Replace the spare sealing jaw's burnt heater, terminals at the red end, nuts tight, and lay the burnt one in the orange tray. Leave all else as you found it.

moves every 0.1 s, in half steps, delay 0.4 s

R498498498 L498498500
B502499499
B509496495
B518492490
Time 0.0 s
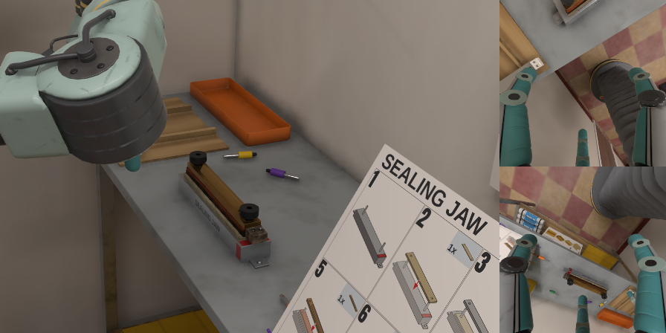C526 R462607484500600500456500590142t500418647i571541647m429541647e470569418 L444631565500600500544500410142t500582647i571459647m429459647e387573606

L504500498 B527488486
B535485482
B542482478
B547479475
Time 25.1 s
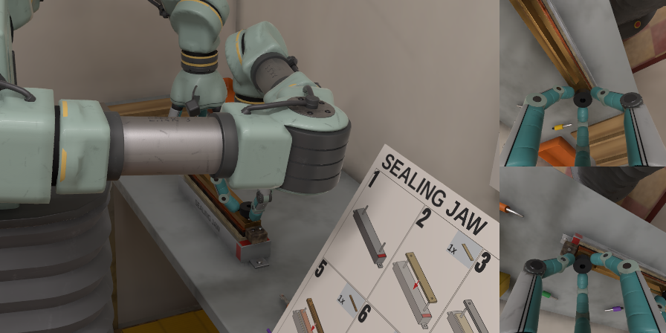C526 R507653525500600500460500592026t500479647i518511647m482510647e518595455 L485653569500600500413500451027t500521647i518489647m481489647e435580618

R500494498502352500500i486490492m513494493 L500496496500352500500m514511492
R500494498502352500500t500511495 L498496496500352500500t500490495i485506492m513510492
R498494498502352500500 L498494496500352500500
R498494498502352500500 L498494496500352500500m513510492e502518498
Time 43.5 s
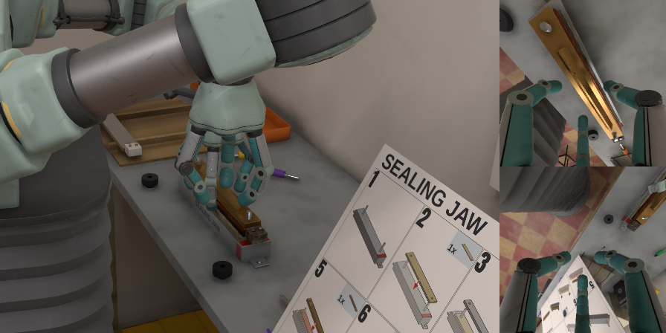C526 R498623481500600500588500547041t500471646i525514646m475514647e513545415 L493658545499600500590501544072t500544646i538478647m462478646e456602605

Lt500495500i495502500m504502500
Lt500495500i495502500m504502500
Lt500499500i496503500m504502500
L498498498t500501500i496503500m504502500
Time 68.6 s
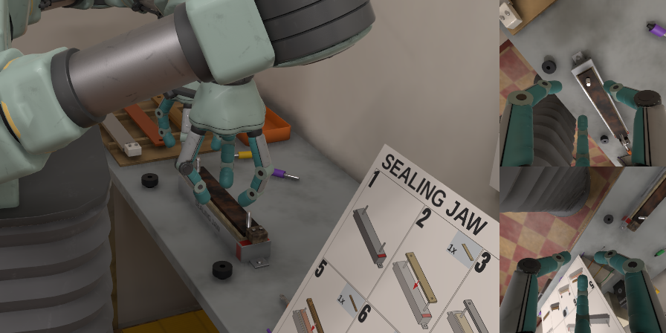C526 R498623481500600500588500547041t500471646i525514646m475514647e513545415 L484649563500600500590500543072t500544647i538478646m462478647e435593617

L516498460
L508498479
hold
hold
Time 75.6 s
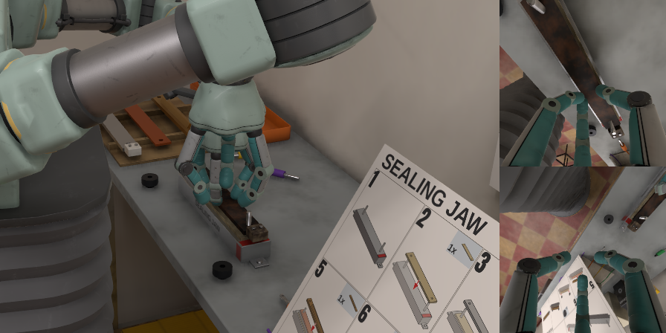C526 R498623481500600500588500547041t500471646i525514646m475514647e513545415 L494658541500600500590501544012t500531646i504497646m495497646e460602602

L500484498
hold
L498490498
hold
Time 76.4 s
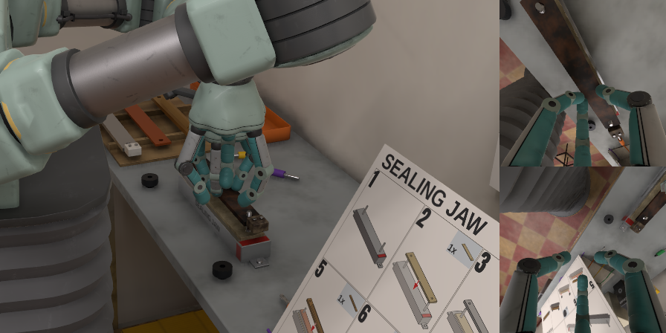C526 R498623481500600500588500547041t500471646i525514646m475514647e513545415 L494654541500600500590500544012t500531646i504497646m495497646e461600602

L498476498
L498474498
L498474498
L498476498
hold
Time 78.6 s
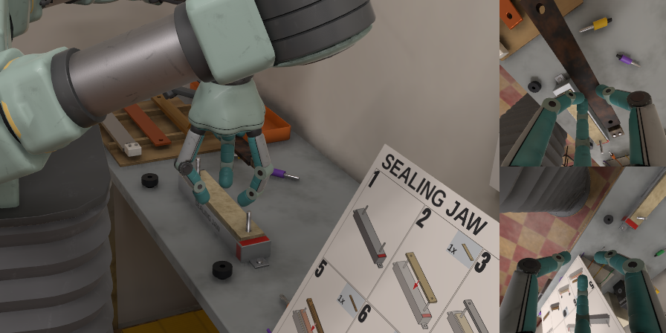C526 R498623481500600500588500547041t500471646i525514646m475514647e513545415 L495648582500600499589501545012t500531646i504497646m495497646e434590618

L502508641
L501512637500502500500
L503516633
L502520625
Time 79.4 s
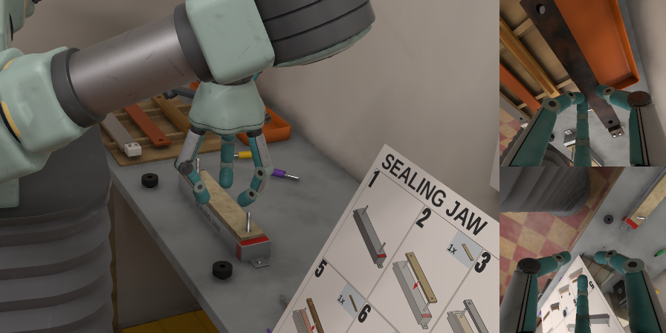C526 R498623481500600500588500547041t500471646i525514646m475514647e513545415 L497650634499600498590502544012t500531646i504497646m495497646e428588620

L500500516
L498496504
hold
hold
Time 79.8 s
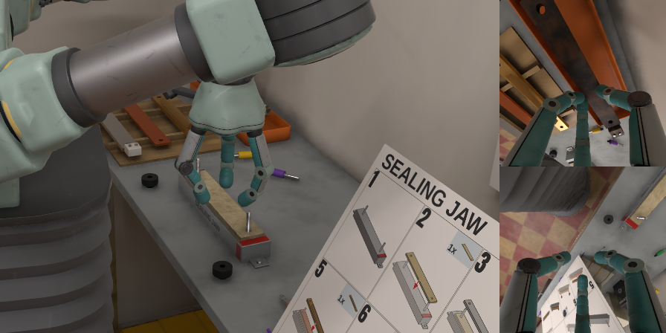C526 R498623481500600500588500547041t500471646i525514646m475514647e513545415 L497654652499600498590502544012t500531646i504497646m495497646e436589617

hold
hold
L499494494
L499494492
hold
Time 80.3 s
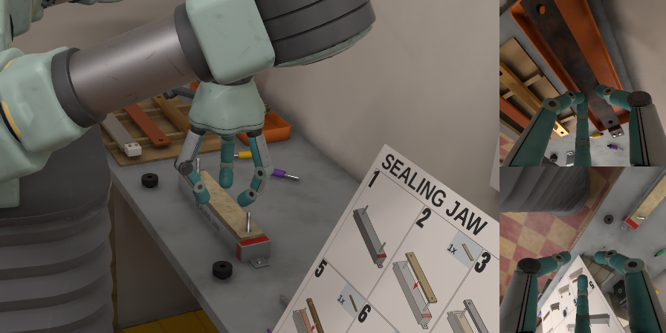C526 R498623481500600500588500547041t500471646i525514646m475514647e513545414 L498655655499600499590501544012t500531646i504497646m495497646e438590616

hold
hold
L500508498500498498500
L502524500
L504546500498498498500
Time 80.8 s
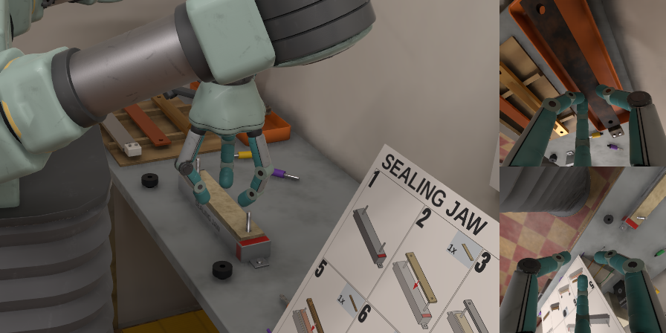C526 R498623481500600500588500547041t500471646i525514646m475514647e513545415 L498655654499600499590501544012t500531646i504497646m495497646e438590616

L504554500
L500548498500500498500
L498532496
L496514496
L498504496i462523455m539523454
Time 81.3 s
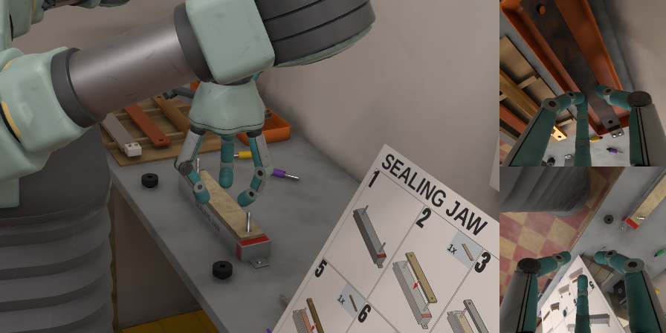C526 R498623481500600500588500547041t500471646i525514646m475514647e513545415 L498659655500600498589501545012t500531646i504497646m495497646e440592616

L500498496t500471486i472517471m528517470
L502496498t500487496i499501493m501501493
L502496498t500500501i521489500m479489500
Lt500503501i524488502m477488502
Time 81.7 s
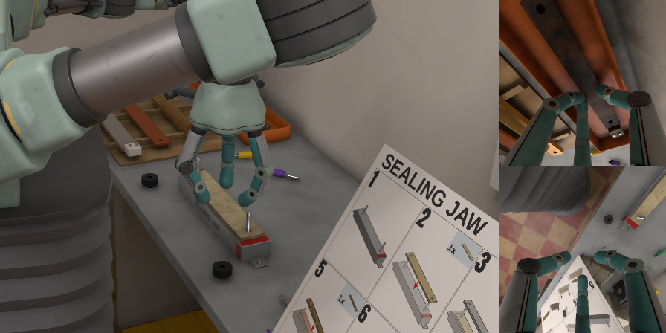C526 R498623481500600500588500547041t500471646i525514646m475514647e513545415 L499667655500600498589501545012t500531646i504497646m495497646e441596615

Li522489504m479489504
Li511494502
Lt500501500m496498500
L498494496
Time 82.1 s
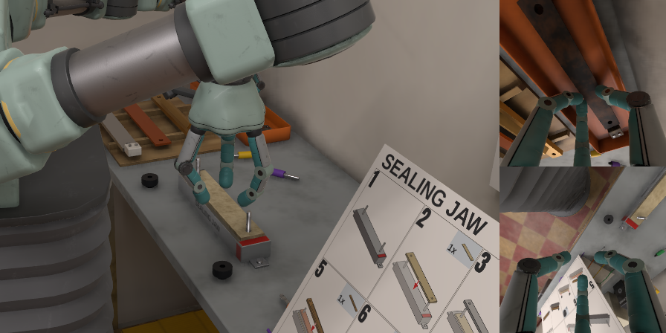C526 R498623481500600500588500547041t500471646i525514646m475514647e512545415 L499667655501600498590500545016t500528645i508494643m492494643e443596614

L498482496
L497466494
L493440493502500500500
L487424489504500502500
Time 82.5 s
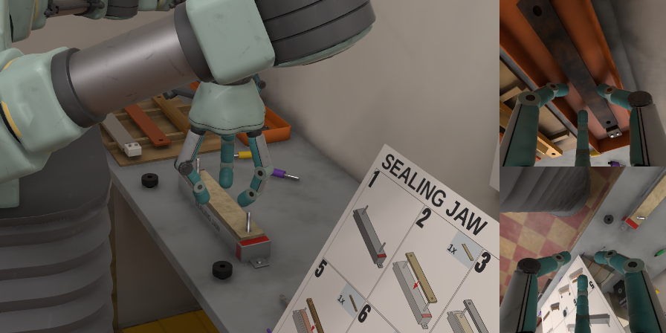C526 R498623481500600500588500547041t500471646i525514646m475514647e513545415 L499667655501600498590500545050t500533647i528484647m472484647e443596614

L467428480
L446446466t500504500i504498500m496498500
L418470451t500511500i509494500m490494500
L396486437i509495500
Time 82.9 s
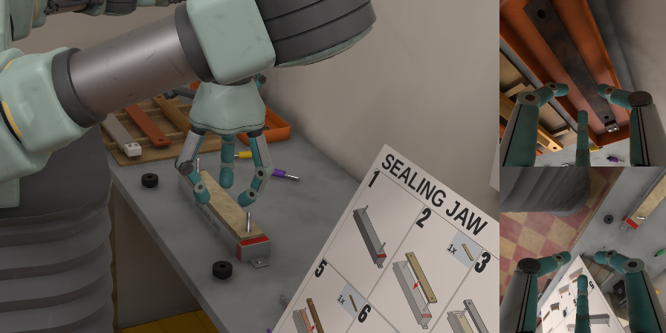C526 R498623481500600500588500547041t500471646i525514646m475514647e513545415 L500663655501600498589500545050t500533646i529484647m471484647e441594615

L377494425500502500500m494496500
L366496419
L362496415
L360500415498502500500
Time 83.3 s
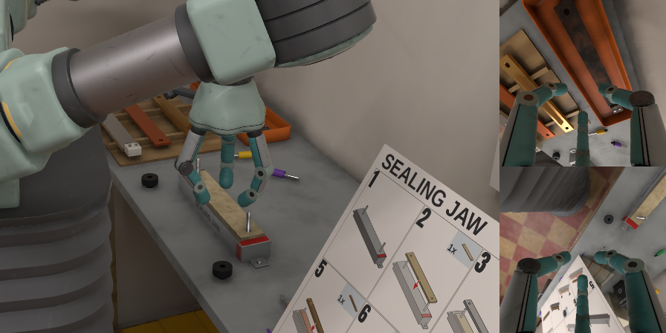C526 R498623481500600500588500547041t500471646i525514646m475514647e513545415 L492653650500600500590500545058t500538647i532482647m468482647e427588620

L366502419
L375506426
L392510438
L410512452
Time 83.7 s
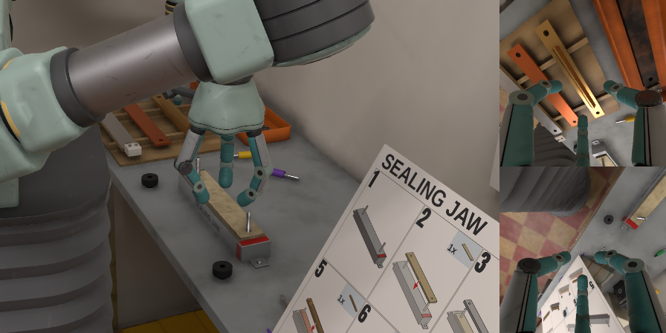C526 R498623481500600500588500547041t500471646i525514646m475514647e513545415 L469652638501600501590499544072t500544646i538478647m462478647e400587623

L436510465
L457506479e466500488
L479502488
hold
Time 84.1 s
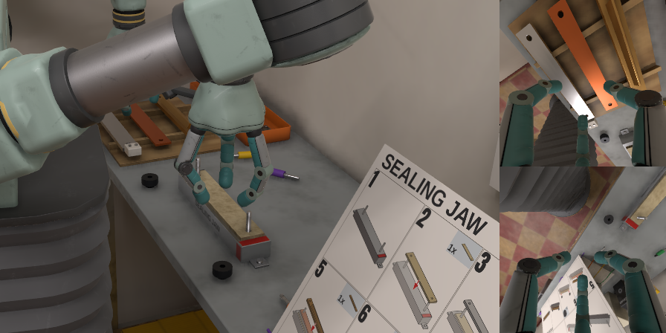C526 R498623481500600500588500547041t500471646i525514646m475514647e513545415 L447654625501600501590499543072t500544646i538478647m462478647e377583619

hold
hold
hold
hold
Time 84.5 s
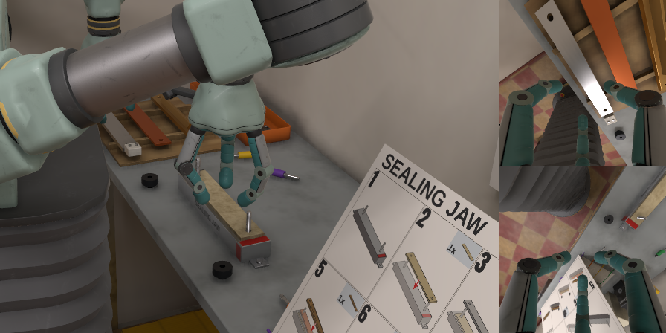C526 R498624481500600500588500547041t500471646i525514646m475514647e513545415 L438656620501600500590499543072t500544646i538478647m462478647e369582616

hold
L500498500
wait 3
L498508498
L498520498
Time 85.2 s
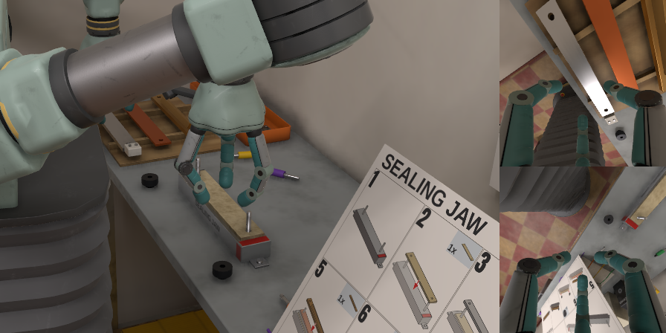C526 R498623481500600500588500547041t500471646i525514646m475514647e513545415 L438656620500600500590500543072t500544646i538478647m462478647e369582616

L498536498
L498546500
L498542498500502502500
L498530498
L500514498
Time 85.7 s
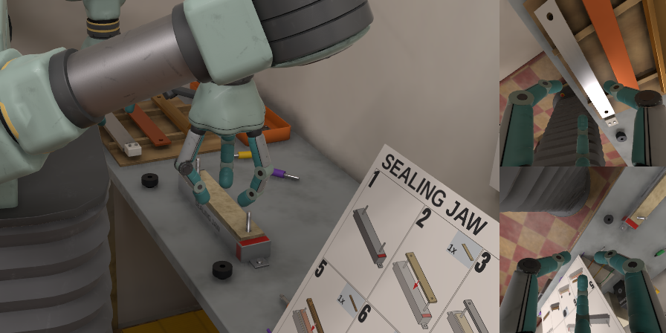C526 R498623481500600500588500547041t500471646i525514646m475514647e513545415 L438657620500600500590500543072t500544646i538478647m462478647e369582616

hold
hold
hold
Lt500496500i496502500m504502500
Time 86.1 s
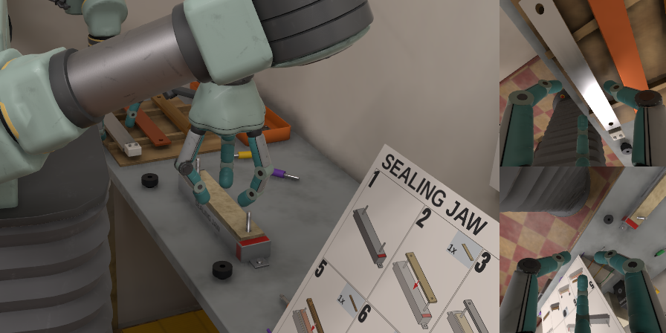C526 R498623481500600500588500547041t500471646i525514646m475514647e513545415 L438665621499600500591501542072t500544646i538478647m462478647e371583617

Lt500495500i495502500m504503500
Lt500495500i495503500m504503500
Lt500495500i495503500m504503500
Lt500499500i495503500m505502500
Lt500501500i495503500m505502500
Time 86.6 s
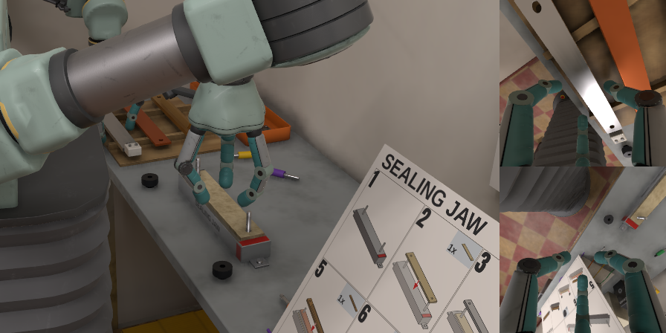C526 R498623481500600500588500547041t500471646i525514646m475514647e513545415 L438666621499600500591501542071t500543646i537479647m463478647e372583617

Li495503500m505502500
Lt500501500i495503500m504503500
Li495503500m504503500
Li495503500m504503500
